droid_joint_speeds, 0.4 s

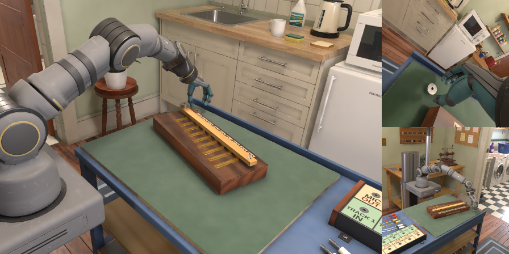R joints 0 59 28 61 -63 42 64, 677 115 59, 0 0 -100, 96 -27 0, 37, tips 13 15 104, 20 64 106, 5 64 105. Torso joints 567. Base. Camera -71 -576 540, 63 60 -49, 71 -70 5

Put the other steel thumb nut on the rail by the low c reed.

[-0.01, 0.01, -0.01, -0.02, 0.01, 0.00, -0.01, 0.54, 0.000, 0.000, 0.000, 0.000, 0.000, 0.000, 0.000, 0.000, 0.000, 0.000, 0.000, 0.000, 0.000]
